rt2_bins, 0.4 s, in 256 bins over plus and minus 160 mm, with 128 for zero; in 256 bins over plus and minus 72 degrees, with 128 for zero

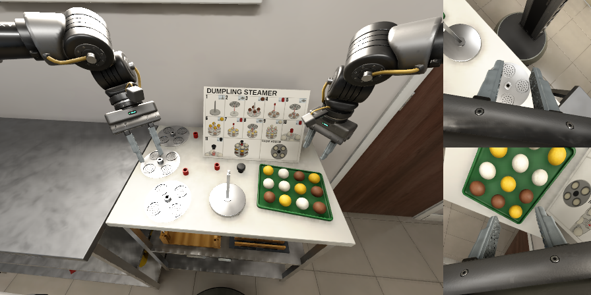R 536 -246 202, 0 0 -100, 77 64 0, 50. L 420 217 258, -48 -37 -80, -60 80 -1, 37. Base. Camera 131 7 583, 71 7 -70, 9 -100 0

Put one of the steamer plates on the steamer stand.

0 149 119 124 128 128 115 139 141 133 120 120 138 139 168 128 128 128
